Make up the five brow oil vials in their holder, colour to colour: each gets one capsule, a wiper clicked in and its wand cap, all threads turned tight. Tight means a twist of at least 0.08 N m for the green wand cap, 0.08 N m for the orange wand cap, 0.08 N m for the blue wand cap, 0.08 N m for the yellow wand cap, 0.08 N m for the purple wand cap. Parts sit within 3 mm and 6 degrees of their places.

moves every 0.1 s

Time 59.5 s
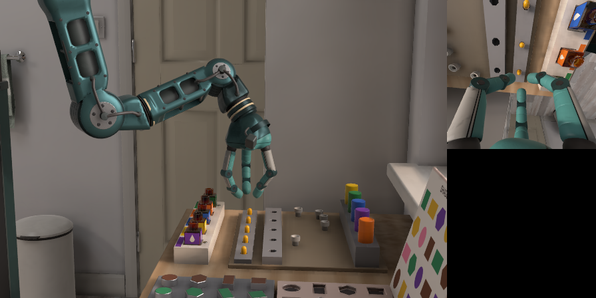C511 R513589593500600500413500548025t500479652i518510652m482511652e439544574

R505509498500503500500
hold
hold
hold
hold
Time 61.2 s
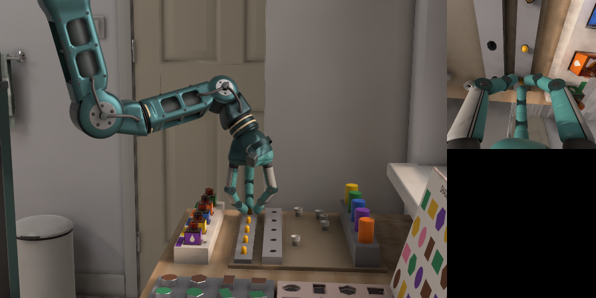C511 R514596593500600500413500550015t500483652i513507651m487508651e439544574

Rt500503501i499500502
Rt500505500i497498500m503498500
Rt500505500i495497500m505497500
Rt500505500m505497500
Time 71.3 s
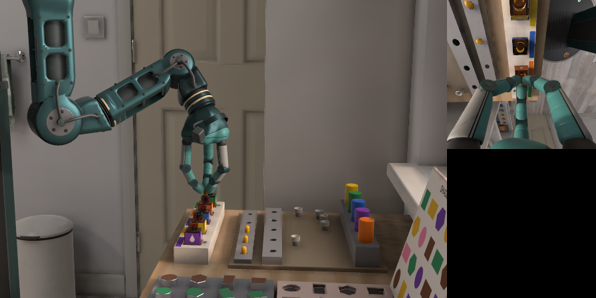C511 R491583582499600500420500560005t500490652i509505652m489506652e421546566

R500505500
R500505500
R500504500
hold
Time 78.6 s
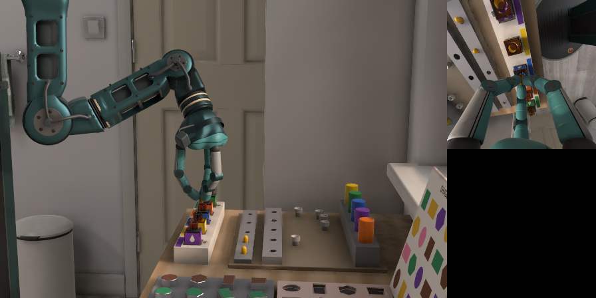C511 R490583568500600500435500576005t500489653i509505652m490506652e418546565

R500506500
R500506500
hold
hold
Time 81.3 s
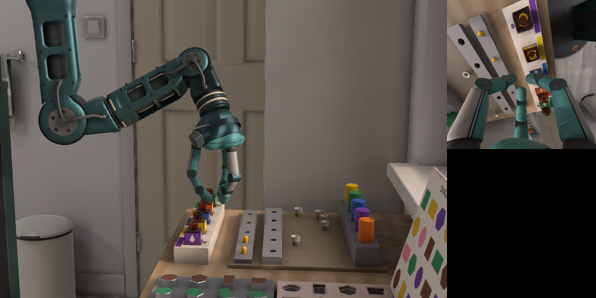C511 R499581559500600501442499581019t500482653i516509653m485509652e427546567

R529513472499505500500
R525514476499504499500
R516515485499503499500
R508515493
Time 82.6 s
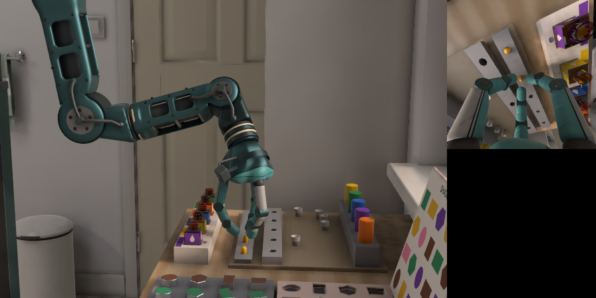C511 R510594548500600500447500585019t500482653i516509653m485509652e436545566

R500508500
hold
hold
hold
Rt500506500i495497500m504498500
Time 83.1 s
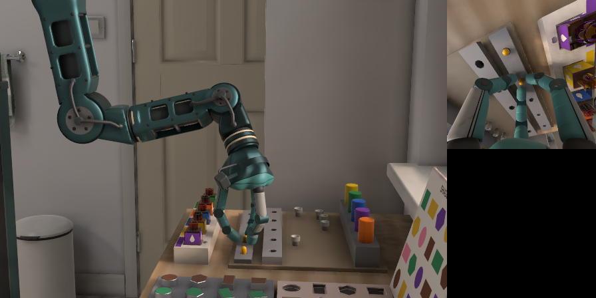C511 R510596548500600500447500585019t500482653i516509653m485509652e435545566

hold
Rt500506500m504498500
Rt500506500i495497500m504498500
Rt500506500i495497500m504498500
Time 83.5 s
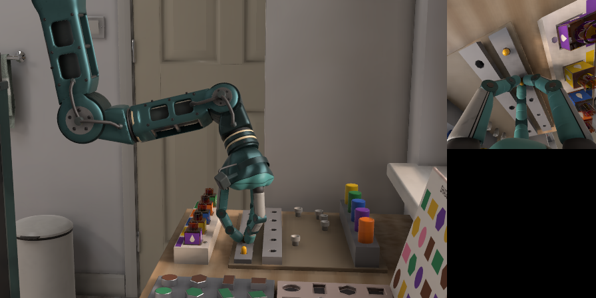C511 R510596548500600500447500585007t500490653i510506653m489507653e435545566

Rt500502500i497498500m502499500
Rt500503498i495497497m505497497
Rt500503497i495497496m506497496
hold
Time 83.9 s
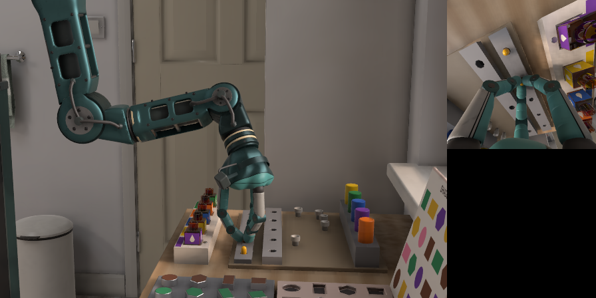C511 R510596548500600500447500585005t500491652i509505653m489506653e435545566

Ri496498497m504498497
Rm504498498
hold
hold
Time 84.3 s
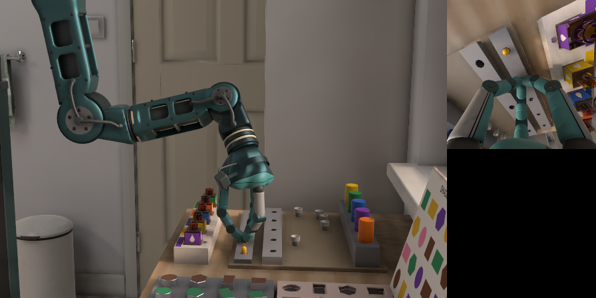C511 R510596548500600500447500585003t500492652i508505652m489506652e435545566

R499492500t500501500i497499499m504498498
R496482501500501500500i497499499
R484474503500502500500t500502499
R470471505500503500500t500502499
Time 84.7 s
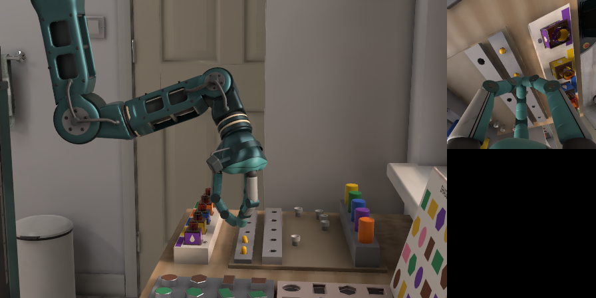C511 R506588549500600500449500586001t500492652i508504651m492505651e433545567

R460472508500504500500t500501501i500500501m499501502
R458477508500504501500t500503501i497499501m501499502
R466488506500503501500m502499501
R478499504500502501500i496497500m504497500
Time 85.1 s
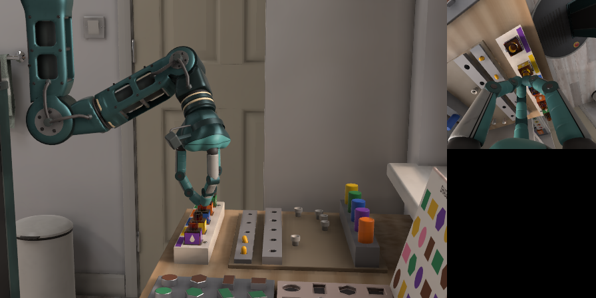C511 R490580552500600500453500589001t500493654i508504654m491505653e421546567

R490503502i497498499m502499499
Rt500506497i493496496m506497497
hold
hold
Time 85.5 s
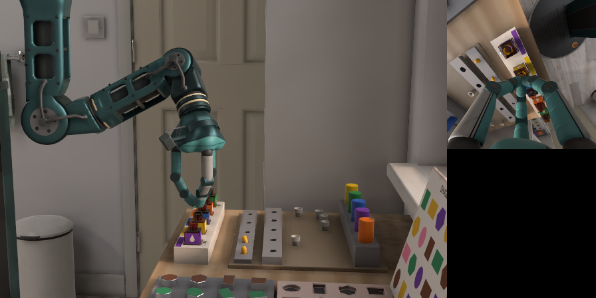C511 R488581552500600500454500589000t500493653i507504653m492504653e418546567

R505495499t500505498i495497497m504498498
R513491497500499500500t500499498i500500498m500500498
R526500495500497500500t500491499i507504499m494503499
R536512493500496500500t500488499i509505499m492505500
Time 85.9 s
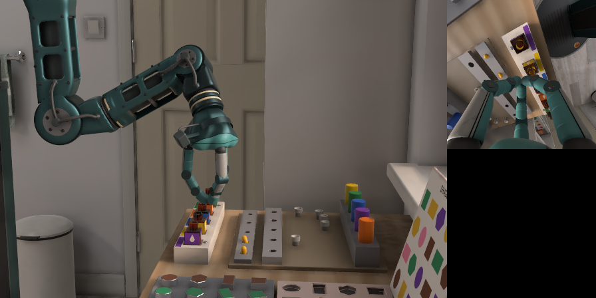C511 R494579551500600500452500588003t500491652i508505652m491505652e424546567

R539518492500496500500t500491500
R537519493500497499500
R525518495500498499500
R513516498
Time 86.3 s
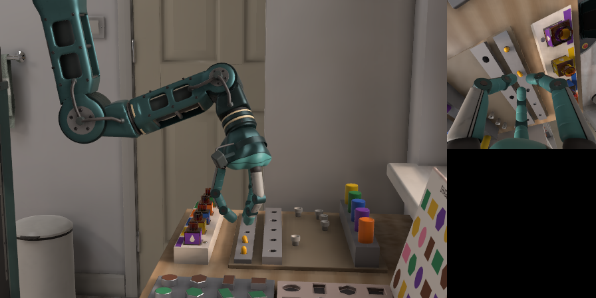C511 R509588548499600500448499585020t500482652i516509652m484509653e436545566

R504510499
hold
hold
hold
hold
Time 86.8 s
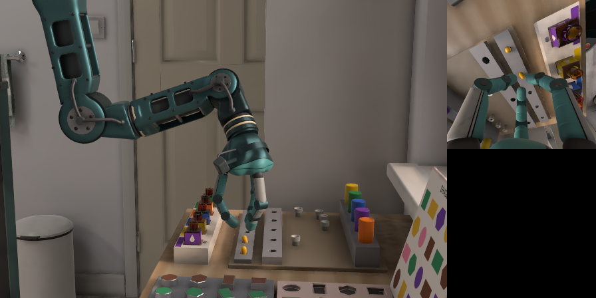C511 R510590548500600500448500585020t500482652i516509652m484509653e436545566

R500507502
R500514503500499500500
R499516503
R499513502
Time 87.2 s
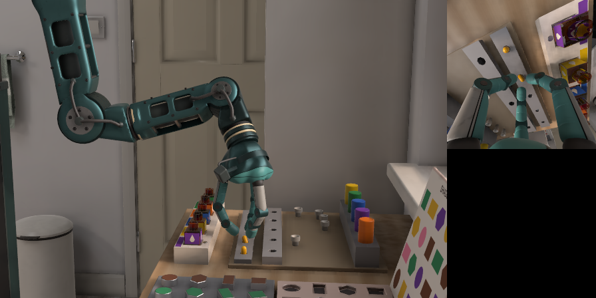C511 R510595549500600500447500585020t500482652i516509652m484509653e435545566

R500508501
R500503500
hold
hold
Rt500505500i496498500m505497500
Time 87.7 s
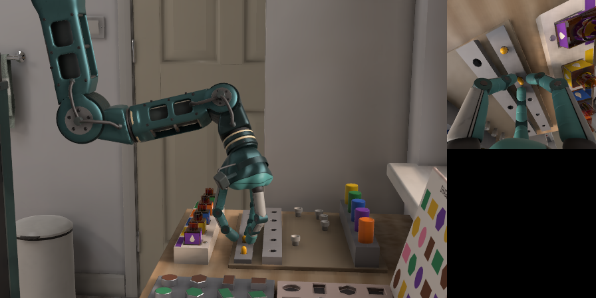C511 R510597549500600500447500585020t500482652i516509652m484509653e435545567

hold
Rt500505500i496498500m505497500
Rt500505500i496498500m505497500
Rt500505500i496498500m505497500
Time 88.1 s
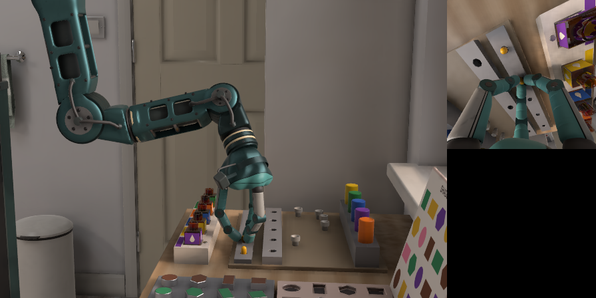C511 R510597549500600500447500585008t500488653i512507653m490506653e435545566

Rt500505500i496498500m505497499
Rt500501499i498499499m503498498
Rt500504497i494496496m506496496
Ri493496495m506496496
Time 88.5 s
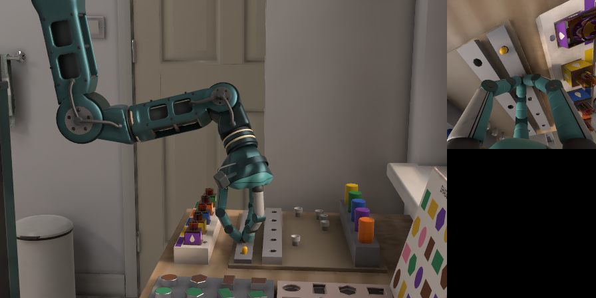C511 R510596549500600500447500585003t500491652i510506652m493504652e435545567

hold
Ri495497497
hold
Rm503498498
R500500500
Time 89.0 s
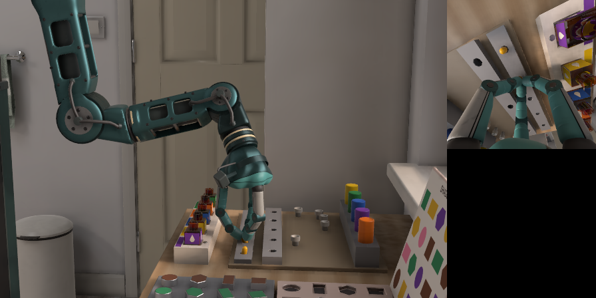C511 R510596549500600500447500585000t500492651i509505651m494503651e435545567

R500498500
R500496499
R500494499i497498499m503498499
R500494500
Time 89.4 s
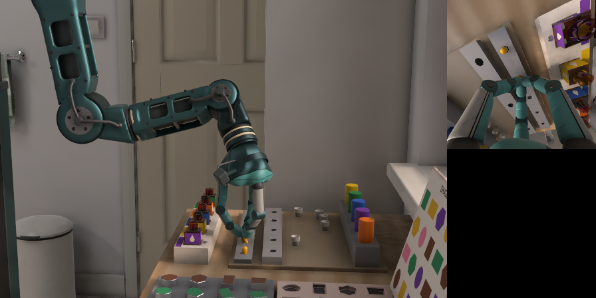C511 R510595549500600500447500585000t500492651i508504650m494503651e435545566

Rm504498498
Rt500502502i499499502m502499501
Rt500502501
Rt500504501i497498501
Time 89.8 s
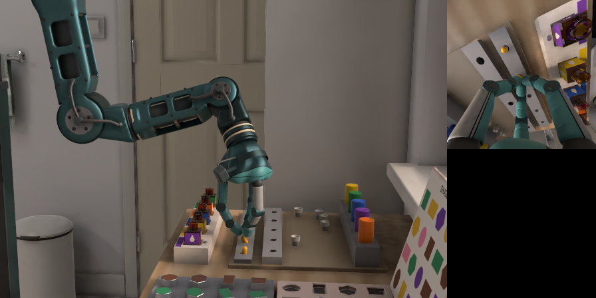C511 R510594549500600500447500585001t500491653i508505653m493504653e435545566

Rt500502499i498499499m502499499
Rt500506497i494497496m507496496
Rt500506497
Ri494497497
hold
Rt500502498i498499498m503498497
Rt500495499i503502499m496502499
Rt500490499i508504500m491505499
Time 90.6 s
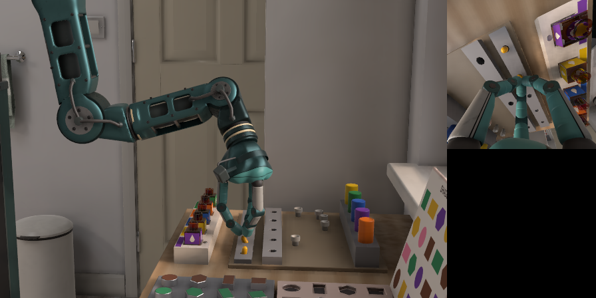C511 R510594549500600500447500585001t500491653i508505652m493504652e435545566

Rt500490500i508505500m491505500
hold
hold
hold
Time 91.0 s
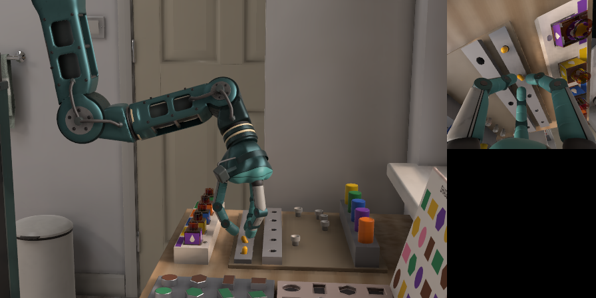C511 R510594549500600500447500585020t500481653i516509652m484509652e435545566

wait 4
R500499500
R500493500
R500488500
R500490500
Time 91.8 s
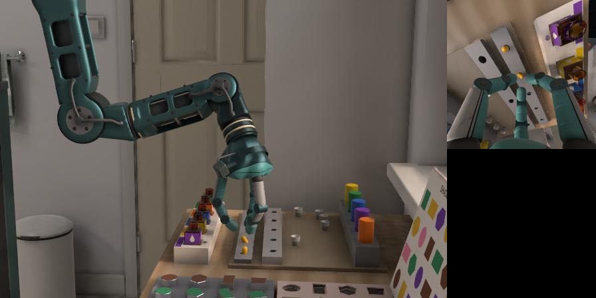C511 R510592549500600500447500585020t500481653i516509652m484509652e435545566

hold
hold
hold
hold
R500507500
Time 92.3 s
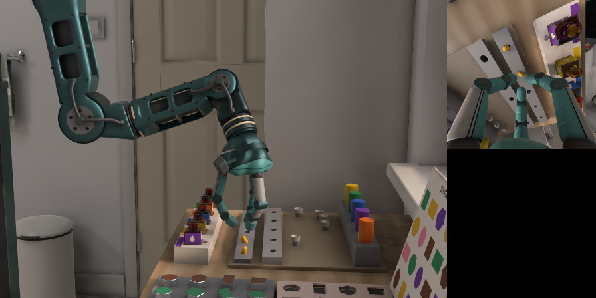C511 R510590549500600500447500585020t500481653i516509652m484509652e436545566

R500513499
R499515499
R499513500
R499508500
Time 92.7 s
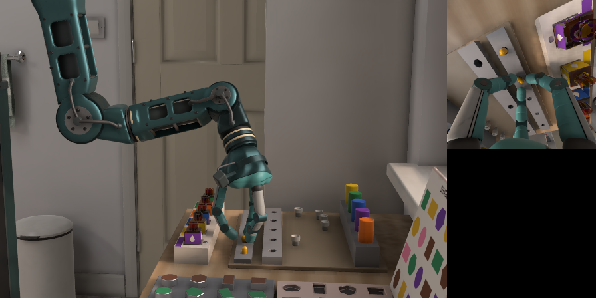C511 R510596549500600500447500585020t500481653i516509652m484509652e435545566

hold
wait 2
Rt500505500i497498500m504497500
hold
Rt500505500i497498500m504497500
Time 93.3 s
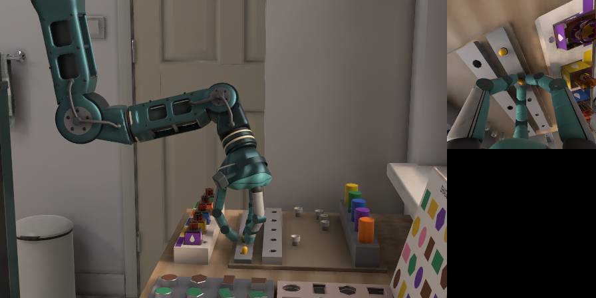C511 R509597549500600500447500585017t500484653i515509652m486508653e434545566

Rt500505500i496498500m505497500
Rt500505500i496498500m505497500
Rt500505500i496498500m505497500
Rt500500499i496498500m505497499
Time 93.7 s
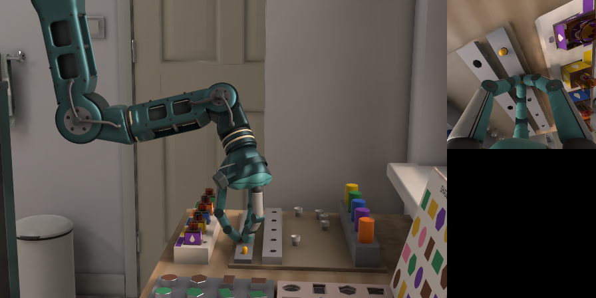C511 R509596549500600500447500585006t500489653i511506653m491505653e434545566

Rt500503499i498499499m503498498
Rt500506497i494496496m507496495
R500501500
hold
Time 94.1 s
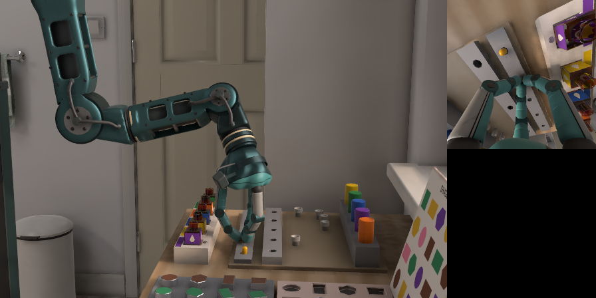C511 R510596549500600500447500585003t500490653i510506652m492504652e434545566

Rm506497497
hold
hold
R500498500
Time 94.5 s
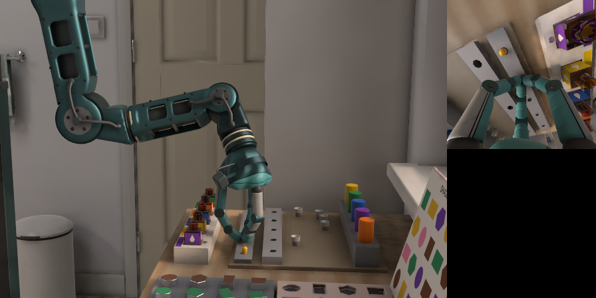C511 R510596549500600500447500585003t500491652i510506652m492505652e434545566

R500496500
R500494500
R500494500m504498498
hold
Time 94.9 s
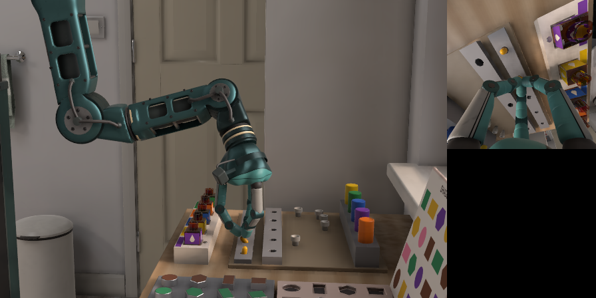C511 R509594549500600500447500585000t500493652i508504651m494503651e435545566

Rt500500501i501501502m500500501
R500499500t500503501i499499502m502499501
Ri498499501
Ri496498500
